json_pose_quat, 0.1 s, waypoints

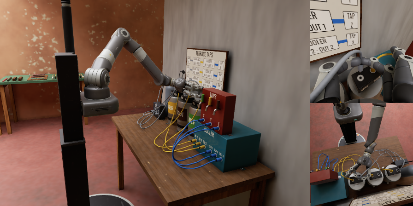R 756 -9 368, 82 -55 -19, -56 -83 -3, 0, tips 0 -12 158, 30 91 178, 0 7 161, -30 91 178. Base. Camera -150 -1258 696, 40 87 -28, 91 -41 2
{"arm": {"position": [0.756, -0.009, 0.368], "rotation": [0.176, 0.733, -0.236, 0.614], "gripper": 0.000, "thumb": [0.000, -0.012, 0.158], "index": [0.030, 0.091, 0.178], "middle": [0.000, 0.007, 0.161], "ring": [-0.030, 0.091, 0.178]}, "base": [0.000, 0.000, 0.000]}

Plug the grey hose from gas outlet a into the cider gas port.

{"arm": {"position": [0.755, -0.008, 0.365], "rotation": [0.175, 0.734, -0.236, 0.613], "thumb": [0.000, -0.005, 0.154], "index": [0.030, 0.094, 0.176], "middle": [0.000, -0.007, 0.152], "ring": [-0.030, 0.094, 0.177]}}
